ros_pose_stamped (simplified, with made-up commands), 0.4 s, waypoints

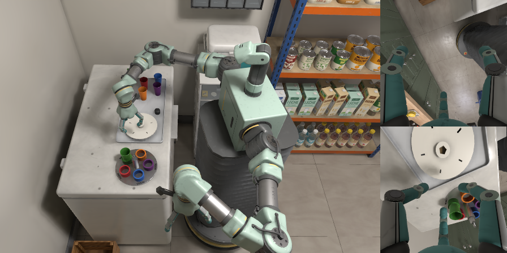R 524 -189 133, 1 0 -100, -38 92 0, 67, tips 0 -42 146, 36 21 146, -36 21 146. L 359 361 289, 0 0 -100, 0 -100 0, 142, tips 0 82 147, 71 -41 147, -71 -41 147. Base. Camera 455 731 1275, -15 -59 -79, -98 21 3
right_pose: {position: {x: 0.5241, y: -0.1892, z: 0.1335}, orientation: {x: -0.194, y: 0.981, z: -0.001, w: 0.002}}
right_gripper: {position: 0.0675}
right_thumb: {thumb_x: 0.0000, thumb_y: -0.0420, thumb_z: 0.1460}
right_index: {index_x: 0.0358, index_y: 0.0208, index_z: 0.1462}
right_middle: {middle_x: -0.0363, middle_y: 0.0207, middle_z: 0.1465}
left_pose: {position: {x: 0.3591, y: 0.3613, z: 0.2893}, orientation: {x: 1.000, y: 0.000, z: -0.001, w: 0.000}}
left_gripper: {position: 0.1421}
left_thumb: {thumb_x: 0.0000, thumb_y: 0.0820, thumb_z: 0.1466}
left_index: {index_x: 0.0711, index_y: -0.0410, index_z: 0.1465}
left_middle: {middle_x: -0.0711, middle_y: -0.0410, middle_z: 0.1465}
base: {forward: 0.0000, left: 0.0000, turn_left: 0.000}

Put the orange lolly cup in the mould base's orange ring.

right_pose: {position: {x: 0.4748, y: -0.3449, z: 0.1210}, orientation: {x: -0.281, y: 0.960, z: -0.001, w: 0.000}}
right_thumb: {thumb_x: 0.0000, thumb_y: -0.0421, thumb_z: 0.1459}
right_index: {index_x: 0.0362, index_y: 0.0207, index_z: 0.1461}
right_middle: {middle_x: -0.0363, middle_y: 0.0208, middle_z: 0.1464}
left_pose: {position: {x: 0.3591, y: 0.3615, z: 0.2892}, orientation: {x: 1.000, y: 0.000, z: -0.001, w: 0.000}}
base: {forward: 0.0001, left: 0.0001, turn_left: 0.000}
